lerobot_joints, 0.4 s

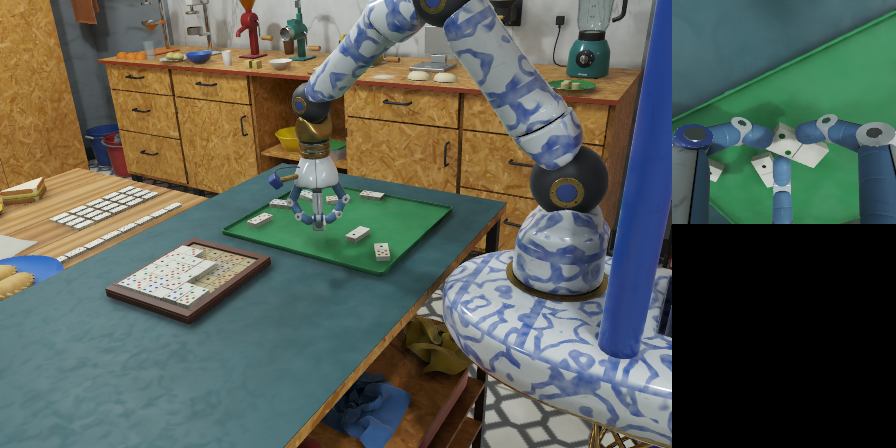R joints -11 30 -12 102 9 49 50, 523 19 45, 0 1 -100, 58 -82 -1, 27, tips 0 -20 131, 20 9 133, -20 9 133. Torso joints 512. Base. Camera -110 892 546, 51 -75 -42, -84 -54 -5
{"j1.pos": -10.8, "j2.pos": 30.3, "j3.pos": -11.6, "j4.pos": 102.1, "j5.pos": 8.9, "j6.pos": 48.6, "j7.pos": 49.6, "grip.pos": 19, "thumb_x.pos": 0.0, "thumb_y.pos": -19.9, "thumb_z.pos": 130.6, "index_x.pos": 20.0, "index_y.pos": 8.7, "index_z.pos": 132.5, "middle_x.pos": -20.0, "middle_y.pos": 9.3, "middle_z.pos": 132.5, "t1.pos": 512.0, "forward.pos": 0.0, "left.pos": 0.0, "turn_left.pos": 0.0}

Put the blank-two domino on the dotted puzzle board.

{"j1.pos": -13.8, "j2.pos": 34.0, "j3.pos": -3.0, "j4.pos": 92.7, "j5.pos": 8.5, "j6.pos": 53.4, "j7.pos": 38.2, "grip.pos": 8, "thumb_x.pos": 0.0, "thumb_y.pos": -20.6, "thumb_z.pos": 130.6, "index_x.pos": 14.0, "index_y.pos": 7.7, "index_z.pos": 129.5, "middle_x.pos": -14.6, "middle_y.pos": 9.0, "middle_z.pos": 129.5, "t1.pos": 512.0, "forward.pos": 0.1, "left.pos": -0.1, "turn_left.pos": 0.0}
